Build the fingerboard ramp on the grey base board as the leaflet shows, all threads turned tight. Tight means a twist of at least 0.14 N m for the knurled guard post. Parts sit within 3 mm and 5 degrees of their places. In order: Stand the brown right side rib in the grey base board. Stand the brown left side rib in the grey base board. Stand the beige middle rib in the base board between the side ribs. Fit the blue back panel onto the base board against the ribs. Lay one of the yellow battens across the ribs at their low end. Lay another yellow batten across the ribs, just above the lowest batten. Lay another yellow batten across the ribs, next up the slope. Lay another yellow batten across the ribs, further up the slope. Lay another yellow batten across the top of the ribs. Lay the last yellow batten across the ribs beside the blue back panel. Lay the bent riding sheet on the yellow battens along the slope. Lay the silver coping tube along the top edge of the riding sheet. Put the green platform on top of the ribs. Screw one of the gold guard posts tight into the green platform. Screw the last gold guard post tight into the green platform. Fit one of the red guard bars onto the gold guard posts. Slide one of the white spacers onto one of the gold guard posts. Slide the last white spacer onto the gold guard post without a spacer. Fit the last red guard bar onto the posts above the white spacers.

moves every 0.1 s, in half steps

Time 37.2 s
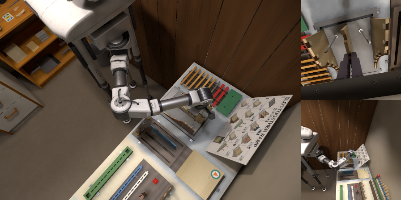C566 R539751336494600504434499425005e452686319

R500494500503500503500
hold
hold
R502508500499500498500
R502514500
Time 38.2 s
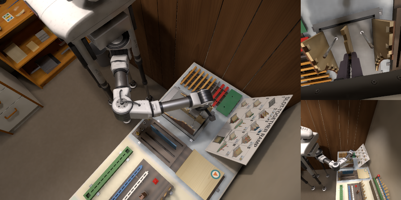C566 R540755336495600505434500424005e453688319

R500514502497500497500e494494500
R497516503493500494500e490496500
R495514505494500492500e484500498
hold
hold
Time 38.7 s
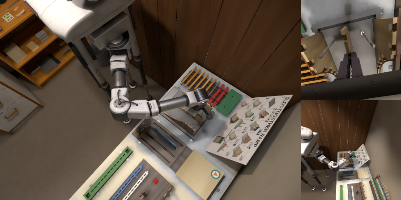C566 R539758336499600501434500424005e451687319

hold
R500504502500500500517
hold
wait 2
R500500500
hold
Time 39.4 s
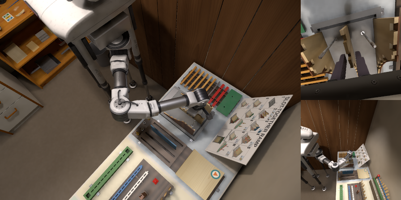C566 R539758337499600501434500424022e451687319

R500494500
R495466497
R484436490500500500508
R455438474
R423460460
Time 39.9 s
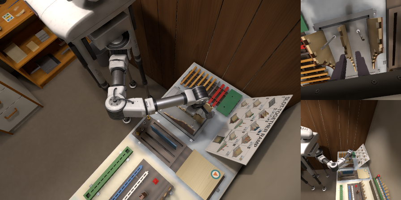C566 R535748334499600501435500424022e445682320

R405480450
R400490446498500500500
R400494446
R400492448
R402492449
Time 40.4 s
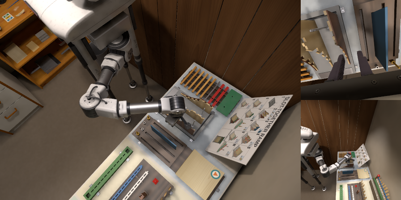C566 R509745320500600500434500424030e418681323

R403496449500500502500
R413504453
R429512462
R460512480
R487506493
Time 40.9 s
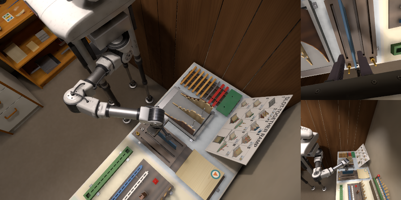C566 R489746310499600500435500424030e401683329

hold
hold
hold
R500528500
R498556500
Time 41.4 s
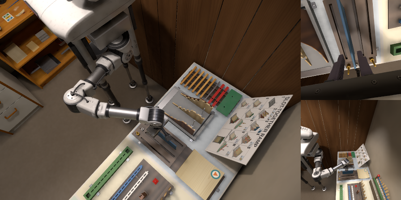C566 R489748309499600500435499424030e401684329

R498566500
R500554498
R500532500
hold
hold
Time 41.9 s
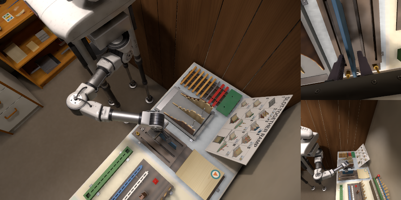C566 R489759309499600500435499424030e401690328

R500498500498500500470
hold
R500500500
hold
hold
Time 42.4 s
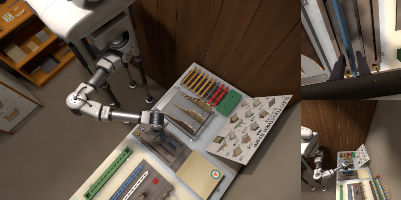C566 R489759309499600499435499424019e401690328

hold
hold
hold
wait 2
R502464500
R506428501500504500500
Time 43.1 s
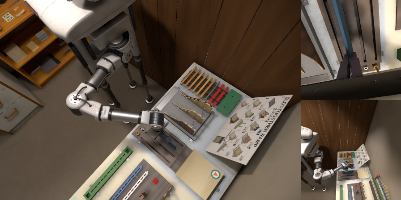C566 R489757309499600500435499424005e401688328

R519404505500512500500
R532402510500522500500
R554410516500534498500
R571422522499544498500
R584438525498554500500
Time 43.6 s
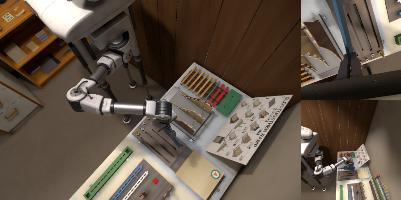C566 R500733313500600499418499443005e410675327

R594452528498560500500e585476480
R597462531499564498500e591486482
R599468531497566497500e595494485
R599468531496566499500e600496488
R599468531498566500500
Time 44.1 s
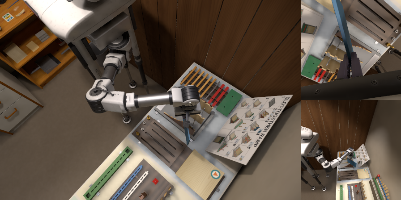C566 R525722321499600496400499497005e435671323

R600470529498566500500
R599474531496564499500e605498508
R594492530496562499500e601512509
R584514527498556500500
R563528520498542500500
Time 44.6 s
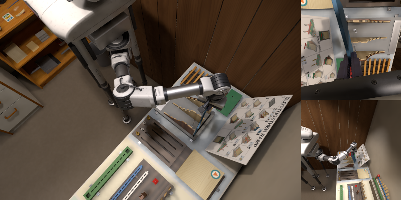C566 R550719329496600495415499552005e462669326

R542536513498528500500
R523546506498518500500
R516550504500510500500
R509552504500506500500
R504552501
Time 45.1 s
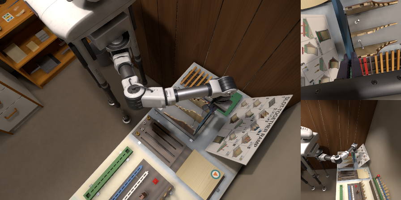C566 R557731331496600495424500565005e469674326

R502552500
R500554500
R500554500
R498552500
R500552500
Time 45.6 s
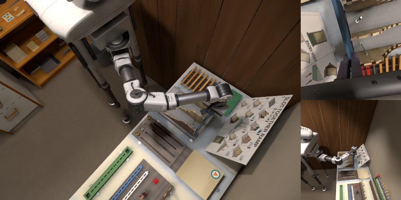C566 R558745331496600495424500565005e470681325

R500548500
R500530500
hold
hold
hold
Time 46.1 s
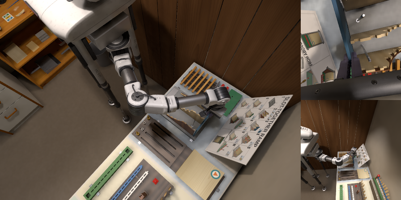C566 R558752331496600495424500565005e470684324

R501506502
R501512502
R500516502
R500516500
R503512503
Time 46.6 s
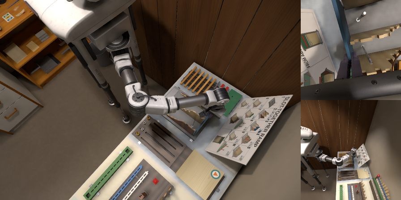C566 R558755331496600495424500565005e470685324

R505508505500502500500
R503510503500502498500
R500514500503500497500
R497516497506500493500
R495514495508500494500
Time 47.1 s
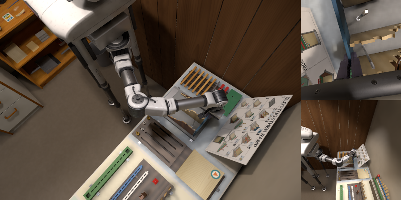C566 R558759331498600497425501566005e469687323

hold
hold
hold
R500502500500500500517
hold
hold
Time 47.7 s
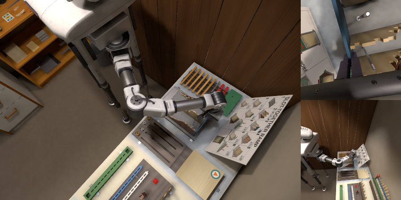C566 R557759331499600499425500566005e468688322

hold
hold
hold
R500480500
R500448500
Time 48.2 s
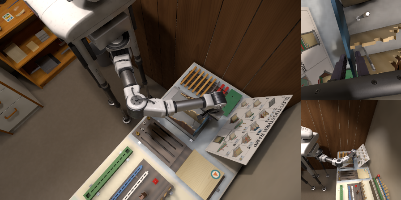C566 R557758331499600499425500566022e468688322

R497424512
R493420535500500498500
R490444564502500499497
R487484585502500499500
R485514599504500499500
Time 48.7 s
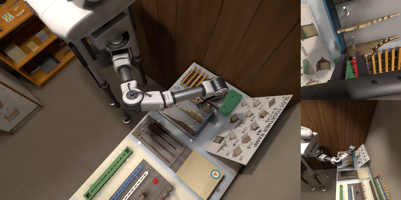C566 R555743343501600499425501566022e466679324

R484526603505500497500
R484530603
R484530603502500499500
R484530603505500497500
R485530601
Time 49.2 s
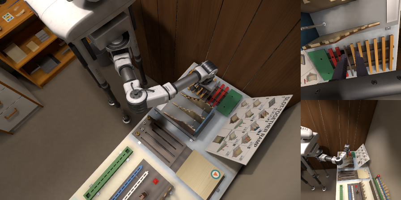C566 R551751370503600502425501566019e470680325

R485530601
R484530603503500497500
R484530603505500497500
R485528601505500497500
R485528601
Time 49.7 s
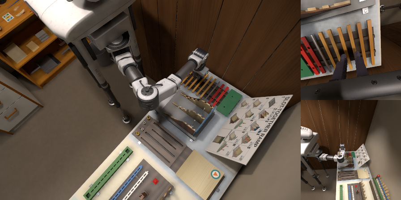C566 R547759397505600505425501566019e482683329

R485530601503500497500
R486536587
R491546562502498499500
R495542536
R499522514
